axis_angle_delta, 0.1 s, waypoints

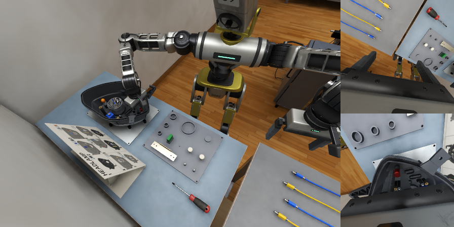R 342 -382 142, -1 0 -100, 94 -33 -1, 16. L 459 240 366, 0 0 -100, 0 -100 0, 110. Base. Camera 763 -15 836, -52 -23 -82, -32 94 -7

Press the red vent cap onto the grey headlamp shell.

right position: 0.0 0.0 -1.0; rotation: 0.60 -0.71 -0.37 0.5; gripper: 0.0
left position: 0.0 -0.1 0.0
base: 0.0 0.0 0.0
